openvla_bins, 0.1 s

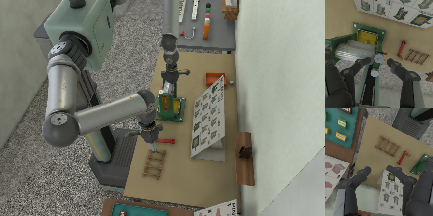R -49 165 1087, 5 62 78, -32 -73 60, 36, tips 0 -28 145, 23 102 129, 0 26 147, -23 102 129. L 54 -104 1360, 5 62 78, 1 78 -62, 37, tips 0 28 145, 23 -102 129, 0 -27 147, -23 -102 129. Base. Camera 1277, -5 -62 -78

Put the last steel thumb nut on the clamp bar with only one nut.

128 128 128 128 128 128 73 128 128 128 128 128 128 128 128 128 128 128 128 145 123 124 125 112 103 78 128 128 128 128 128 128 128 127 128 128 128 128 128 128 128
